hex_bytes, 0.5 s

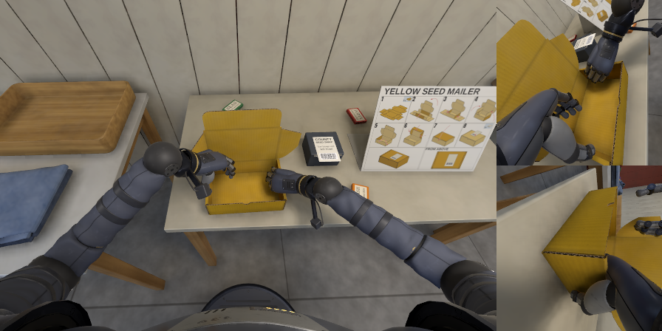R 111 661 399, 3 73 68, -100 2 2, 4, tips 17 42 123, 21 60 123, 3 61 124, -13 62 120, -27 62 109. L -84 549 327, 1 100 0, -72 1 -69, 62, tips 15 -9 125, 21 -86 126, 4 -86 126, -12 -86 121, -28 -89 109. Base. Head 0 55. Camera 686, 0 82 58, 100 0 0

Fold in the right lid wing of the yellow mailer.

800800800800800800FFF800800800800800800800800800800800800800800800880676CCB7CF7F779E5A480084B8067FF7DC805800800800800800800800800800800800800800800
